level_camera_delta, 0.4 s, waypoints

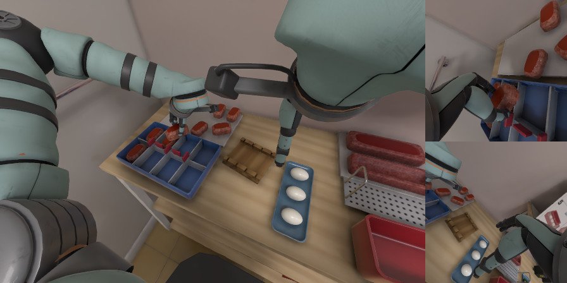R 103 189 178, 0 100 0, 43 0 90, 81, tips 13 -10 103, 18 89 104, 3 90 105. L -141 377 401, -23 96 -14, 52 0 -86, 21, tips 13 -15 104, 12 -61 105, 5 -37 55. Base. Head 26 41. Camera 491, -4 74 67, 100 6 0

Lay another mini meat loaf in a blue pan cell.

R500500500 L473510419499447501485t500494499i501506499m500500500 B500500500
